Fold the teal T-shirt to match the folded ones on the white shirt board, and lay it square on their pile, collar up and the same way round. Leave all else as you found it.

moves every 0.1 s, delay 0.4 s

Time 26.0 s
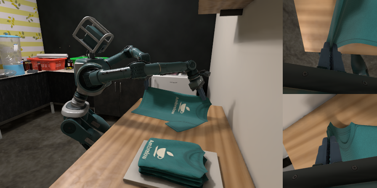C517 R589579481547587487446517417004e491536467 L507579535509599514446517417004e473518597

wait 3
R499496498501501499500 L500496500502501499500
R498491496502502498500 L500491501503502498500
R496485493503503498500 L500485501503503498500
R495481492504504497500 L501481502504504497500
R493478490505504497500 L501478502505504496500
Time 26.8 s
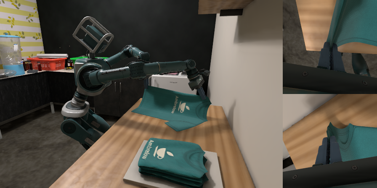C517 R588578481547587487446517417004e491536466 L506579535509599515446517418004e473517596

R492477489505505496500 L501476502506505496500
R492475488506506496500 L502476503506505496500
R492475488505506496500 L503476503505505496500
R491476488505506496500 L503477503505506496500
R490477488505506495500 L504477503505506496500
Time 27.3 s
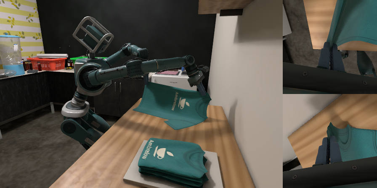C517 R586569477551586490442525422004e486532459 L507569536515597521442526422004e469512594

R490477487505506496500 L504477503505507496500
R490477487505506496500 L504477504505507495500
R489478488504507496500 L505478504505507495500
R489478487504507495500 L505478504505507495500
R488478487504507495500 L506478503505507496500
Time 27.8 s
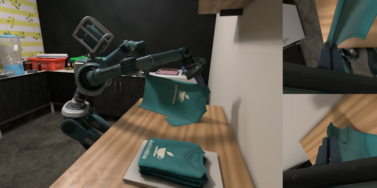C517 R581556471557582492437537432004e480529452 L509557537525593527437537432004e465507591

R488479487504508495500e486493489 L506478503504507495500
R487479487504508495500 L507480503504508495500
R486478487504508495500 L508479504504508495500
R485479486504509495500 L509479504503508495500
R485480486503509496500 L509480503503509495500
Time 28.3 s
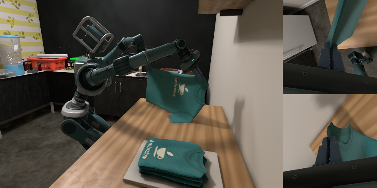C517 R574544464562578491433547443004e473526445 L511545539536588531432548444004e461502591

R484480487503509495500 L510480503503510495500
R483480487503510495500 L510480503503510495500
R483480487502510495500 L511480502503510495500
R482481488502510495500 L512481502503510494500
R482483489502510495500 L512483501502509495500
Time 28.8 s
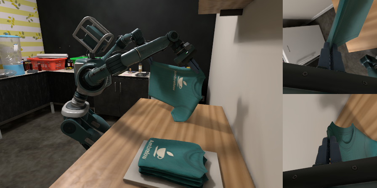C517 R567533457567573486429557457004e466525440 L516534541549582530429557458004e458499593

R484485490502509496500 L510485501502508496500
R488488492501507497500 L508488501502507496500
R491492494501505498500 L506492501501505497500
R495495497 L503496500
hold
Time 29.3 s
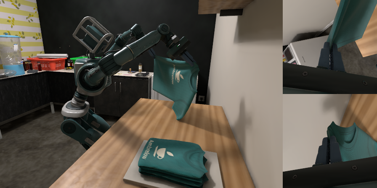C517 R557523451570567477429565473004e460525436 L522524542560576524429565473004e457496596

hold
L500500500
hold
hold
hold
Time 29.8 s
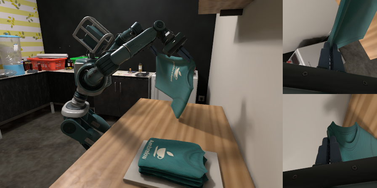C517 R554521448571566473429567477004e459525435 L524521542564574521429567477004e457496597

hold
hold
hold
hold
hold
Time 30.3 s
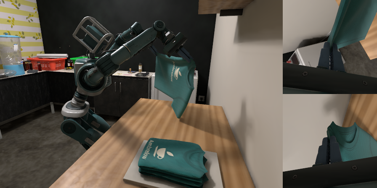C517 R554521449571566473429567477004e459525435 L524521542564574521430567477004e457496597

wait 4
R500500501
R501500502 L500500502 B500500499
R503500505 L500500504 B500499497
R504500507500499500500 L501500507500499500500 B500499494
R505500510 L501500508 B500498492
R506500512500498500500 L500500511500498500500 B500498491
R508500516500498500500 L500499513500498500500e497495509 B500497489
R509500518501497499500 L500499515501497500500 B500496487
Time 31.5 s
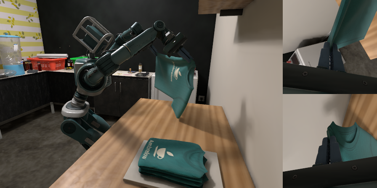C517 R554521449570566473429567478004e459524435 L524521542564574521429567478004e457496597

R510500520501497499500 L500499517501497500500 B500496485
R511500522500497500500 L500501518500497500500 B500496484
R512500525500496500500 L501500522500496500500 B499495482
R513500527500496500500e510491512 L500500523500496500500 B499494481
R513500527500496500500 L499500522500496500500 B500494480
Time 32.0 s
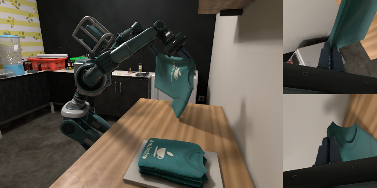C517 R554521449571565474429567478004e457522434 L524521542564574521429567478004e459494598

R514499530500496500500 L500500525500496500500 B500494479
R515500533501495500500 L501500527500495500500 B500494477
R515500532501495499500 L500499527501495500500 B500494476
R515500532500495499500 L500499527501495500500 B500494476
R517501534500495500500 L500500528500495500500 B500494476
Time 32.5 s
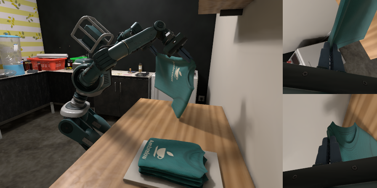C517 R554520449570566473429567477004e456518434 L524521543564574521430567477004e462493601

R517500535500495500500 L500500529500495500500 B500493476
R516500534500495500500 L500499528500495500500 B499493475
R515500533500495500500 L500500527501495500500 B499493475
R515500533500495499500 L499500528501495500500 B500494476
R516500533500495499500 L500500528500495500500 B500494477
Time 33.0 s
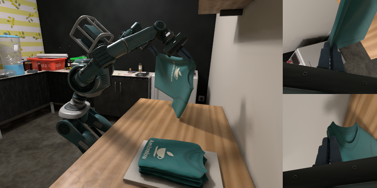C517 R555521450571566474429567477004e455516435 L524521543564574521430567477004e466492603

R516500532500496500500e514494520 L501500527500495500500 B500494477
R514500531500496500500 L500500526500495500500 B500494477
R514499530501496499500 L500499524500496500500e494499517 B500494478
R514500528501496500500 L500500523500496500500 B500494479
R512500526500496500500 L500500522501496500500 B500494481
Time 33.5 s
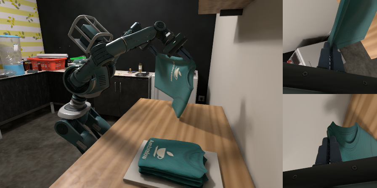C517 R555521450571566474429567477004e453513436 L524521544564574521430567477004e470492604

R511500524500496500500 L500500520501496500500 B500495482
R511500522500496500500 L500500518500497500500 B499496484
R510500520500497500500 L500500517500497500500 B499496486
R508500518500498499500 L500499516500497500500 B500497487
R507500515500498499500 L500500512 B500497489
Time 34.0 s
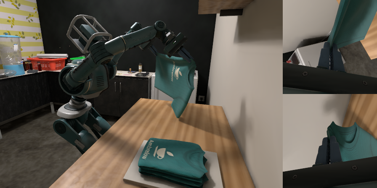C517 R555521450571566474429567477004e451512438 L524521543564574521430567477004e473492604

R506500512500498500500 L500500510500498500500 B500498491
R504499510 L500500508 B500498493
R503499507 L500500506 B500498495
R503500504 B500499497
L500499501
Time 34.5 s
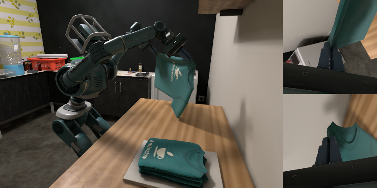C517 R555521450571565474430567477004e451512440 L524521543564574521430567477004e475493605

R500500500
hold
hold
hold
hold
